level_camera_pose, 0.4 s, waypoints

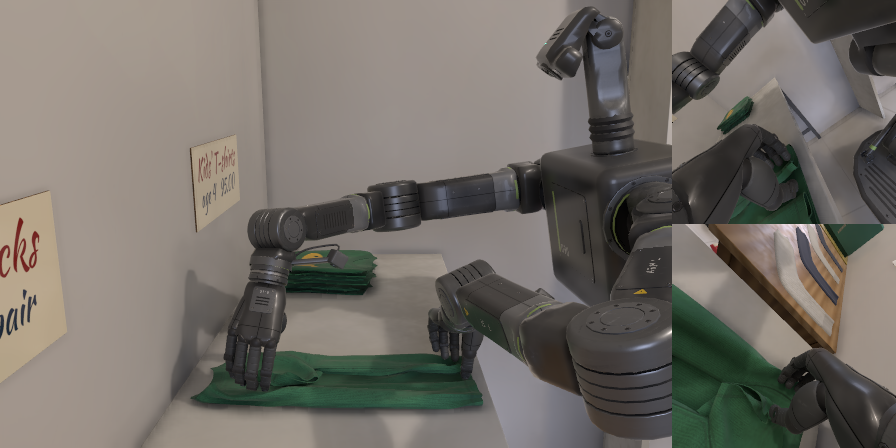R -120 421 896, -12 97 20, -12 19 -97, 32, tips 15 23 125, 21 70 126, 4 70 126, -13 70 121, -27 72 109. L 194 430 938, 1 97 23, -6 23 -97, 28, tips 15 -25 124, 21 -68 125, 4 -68 125, -13 -69 122, -27 -71 110. Base. Camera 459, -1 21 98, 100 3 0
R470605474488597520488519403032t500500500i500500500m500500500r500500500l500500500 L548607485501597523494523403028t500500500i500500500m500500500r500500500l500500500 B500500500

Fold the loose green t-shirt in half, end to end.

R470604470487598512488510401032t500499500i500501500 L548607480501599514494514401028
